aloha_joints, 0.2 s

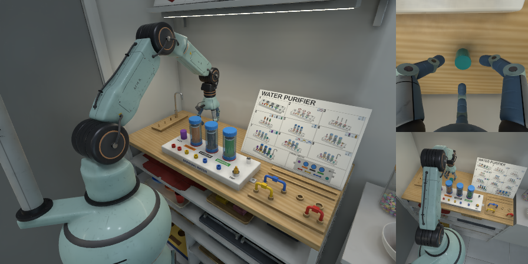R joints 43 40 84 6 51 -57, 413 -396 80, 1 -1 -100, 98 18 0, 70, tips 0 -43 146, 37 22 146, -37 22 147. Torso joints 293. Base. Camera -599 -226 591, 87 -9 -48, -13 -99 -5
[0.750, 0.698, 1.463, 0.101, 0.888, -0.991, 0.50, 0.000, -0.043, 0.146, 0.037, 0.022, 0.146, -0.037, 0.022, 0.147, 0.293, 0.000, 0.000, 0.000]

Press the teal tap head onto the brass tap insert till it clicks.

[0.749, 0.699, 1.457, 0.100, 0.894, -0.994, 0.50, 0.000, -0.043, 0.146, 0.037, 0.022, 0.146, -0.037, 0.023, 0.146, 0.292, 0.000, 0.000, 0.000]
